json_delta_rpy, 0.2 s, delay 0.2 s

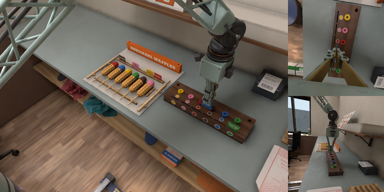R 870 -348 904, 0 1 -100, 100 0 0, 1. Camera 252 -576 1622, 48 47 -74, 65 -76 -7

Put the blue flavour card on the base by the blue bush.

{"arm": {"position": {"x": -4.8, "y": -23.4, "z": -7.7}, "grip": 0.00}}
